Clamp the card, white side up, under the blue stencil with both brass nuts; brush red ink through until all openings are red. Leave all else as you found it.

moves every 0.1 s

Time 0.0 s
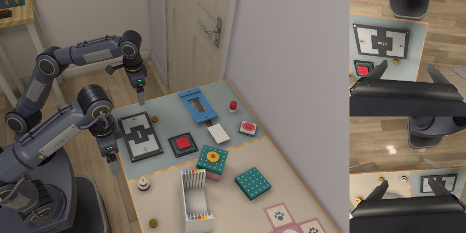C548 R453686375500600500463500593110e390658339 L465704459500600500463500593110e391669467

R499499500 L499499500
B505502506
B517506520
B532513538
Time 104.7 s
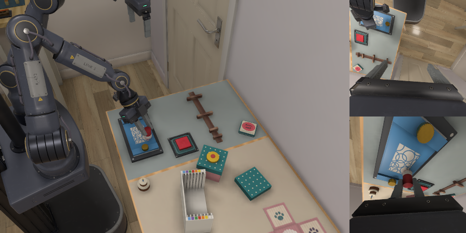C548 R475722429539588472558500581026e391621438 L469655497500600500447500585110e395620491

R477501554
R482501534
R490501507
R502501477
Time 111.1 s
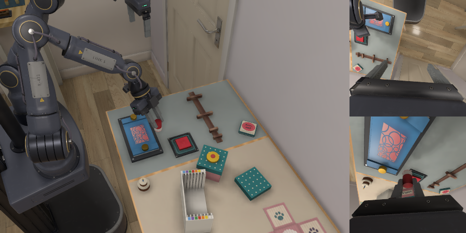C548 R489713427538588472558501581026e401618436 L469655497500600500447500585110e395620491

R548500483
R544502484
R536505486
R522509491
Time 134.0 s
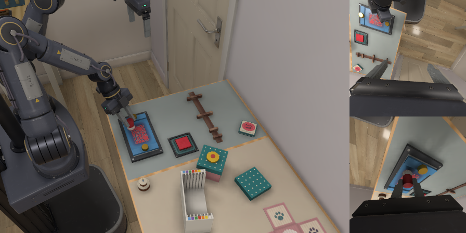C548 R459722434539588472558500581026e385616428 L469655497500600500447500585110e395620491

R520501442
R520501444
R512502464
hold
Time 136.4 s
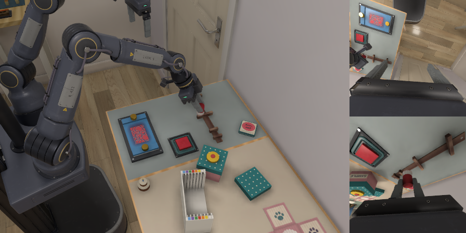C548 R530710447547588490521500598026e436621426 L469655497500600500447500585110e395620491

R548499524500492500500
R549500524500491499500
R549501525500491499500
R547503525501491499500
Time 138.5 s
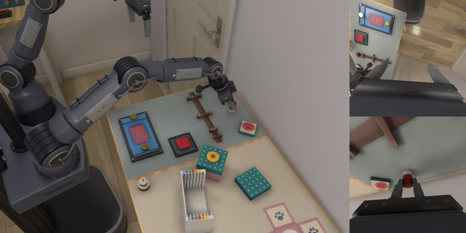C548 R563725463548588502496500600026e466653430 L469655497500600500447500585110e395620491

R499499500500500500529
hold
hold
hold
hold
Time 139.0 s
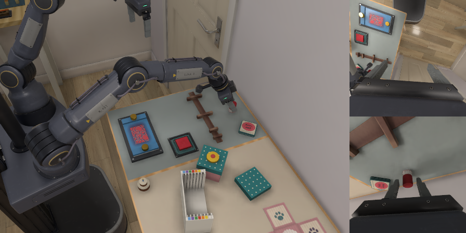C548 R563726463548588502496500600054e466653430 L469655497500600500447500585110e395620491

hold
R499496500
R499491500
R498481500
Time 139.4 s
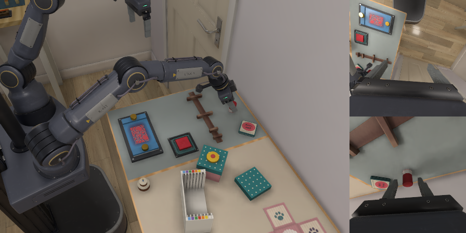C548 R563724463548588502496500600055e466653430 L469655497500600500447500585110e395620491

R497470499
R491462496
R482459492
R471461489
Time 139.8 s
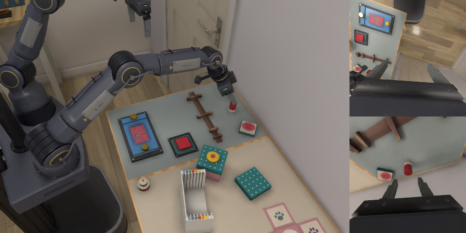C548 R560711462548588502496500600055e462644427 L469655497500600500447500585110e395620491

R463467485
R460473484
R463477485
R470481488
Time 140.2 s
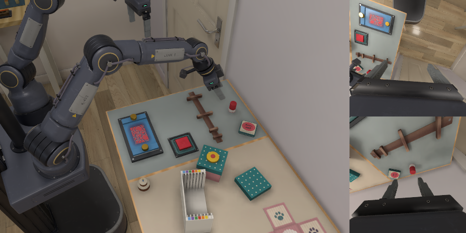C548 R545699456549587502496500600055e449626421 L469655497500600500447500585110e395620491

R480487492
R489493496
R495497498
hold
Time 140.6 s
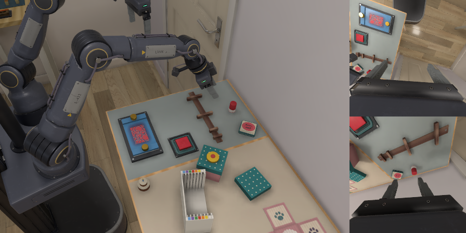C548 R540695454548587502496500600055e444622419 L469655497500600500447500585110e395620491

hold
hold
hold
hold
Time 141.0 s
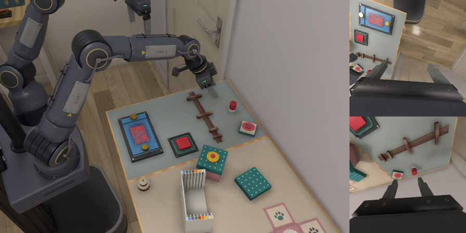C548 R540696454548588502496500600055e444622419 L469655497500600500447500585110e395620491

hold
hold
hold
hold
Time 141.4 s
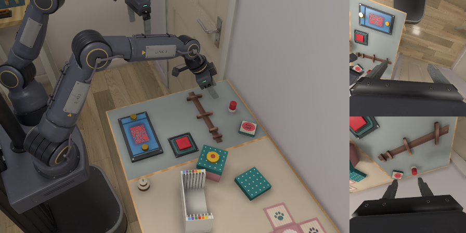C548 R540696454548588502496500600055e444622419 L469655497500600500447500585110e395620491

done
